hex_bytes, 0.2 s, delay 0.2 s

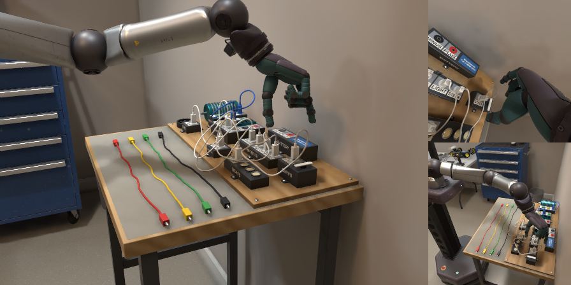R 152 238 790, 8 94 -32, 97 0 24, 51, tips 15 3 125, 15 95 126, 6 43 75, -10 40 66, -21 39 59. Base. Camera 1190, -1 34 94, 100 2 0

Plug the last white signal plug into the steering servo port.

8298048A78087DE7E3BDB7FF8617FE80079D7FD800800800800800800800800800800800800
